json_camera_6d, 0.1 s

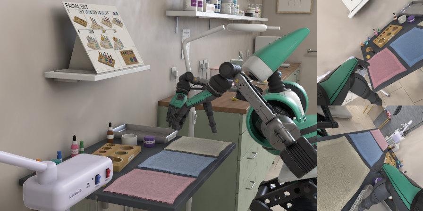R 90 81 2080, -18 94 29, -20 25 -95, 96, tips 15 -12 123, 21 106 124, 4 106 125, -13 107 122, -28 104 102. L 124 72 1440, -2 98 18, 93 8 -35, 96, tips 15 12 123, 21 -106 124, 4 -106 125, -13 -107 122, -28 -104 102. Base. Camera 1343, 2 -98 -18
{"right": {"position": [0.090, 0.081, 2.080], "rotation": [0.963, 0.230, -0.143, -0.200, 0.248, -0.948], "gripper": 0.096, "thumb": [0.015, -0.012, 0.123], "index": [0.021, 0.106, 0.124], "middle": [0.004, 0.106, 0.125], "ring": [-0.013, 0.107, 0.122], "little": [-0.028, 0.104, 0.102]}, "left": {"position": [0.124, 0.072, 1.440], "rotation": [0.363, -0.165, 0.917, 0.931, 0.085, -0.354], "gripper": 0.096, "thumb": [0.015, 0.012, 0.123], "index": [0.021, -0.106, 0.124], "middle": [0.004, -0.106, 0.125], "ring": [-0.013, -0.107, 0.122], "little": [-0.028, -0.104, 0.102]}, "base": [0.000, 0.000, 0.000]}

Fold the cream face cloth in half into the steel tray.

{"right": {"position": [0.097, 0.082, 2.081], "rotation": [0.941, 0.166, -0.295, -0.325, 0.197, -0.925], "gripper": 0.096, "thumb": [0.015, -0.012, 0.123], "index": [0.021, 0.106, 0.124], "middle": [0.004, 0.106, 0.125], "ring": [-0.013, 0.107, 0.122], "little": [-0.028, 0.104, 0.102]}, "left": {"position": [0.124, 0.072, 1.439], "rotation": [0.363, -0.165, 0.917, 0.931, 0.085, -0.354], "gripper": 0.096, "thumb": [0.015, 0.012, 0.123], "index": [0.021, -0.106, 0.124], "middle": [0.004, -0.106, 0.125], "ring": [-0.013, -0.107, 0.122], "little": [-0.028, -0.104, 0.102]}, "base": [0.000, 0.000, 0.000]}
